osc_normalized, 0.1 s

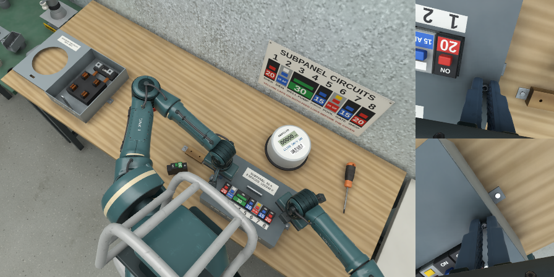R 393 -90 909, -1 -1 -100, -9 -100 1, 8. L 321 170 909, -1 0 -100, -26 96 0, 8. Base. Camera 52 -62 1977, 28 31 -91, 76 -65 1

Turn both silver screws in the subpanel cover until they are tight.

[0.000, 0.000, 0.000, -0.001, -0.004, -0.360, 1.00, 0.000, 0.000, 0.000, 0.001, -0.004, -0.358, 1.00, 0.000, 0.000, 0.000]
